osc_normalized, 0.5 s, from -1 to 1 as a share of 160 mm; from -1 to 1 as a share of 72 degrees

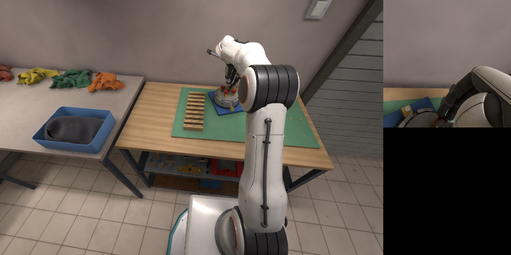R 819 -9 903, 2 -2 -100, 76 -65 3, 7, tips 23 52 175, 33 77 176, 9 83 177, -14 59 86, -30 56 78. Base. Head 5 52. Camera 17 163 1465, 61 5 -79, 9 -100 0

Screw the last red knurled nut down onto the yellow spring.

[0.002, 0.000, -0.004, 0.002, -0.003, 0.001, 0.65, -0.005, -0.022, 0.006, 0.000, 0.033, 0.003, 0.000, 0.022, 0.006, 0.001, -0.008, 0.028, 0.003, -0.008, 0.029, 0.000, 0.000, 0.000, 0.000, 0.000]
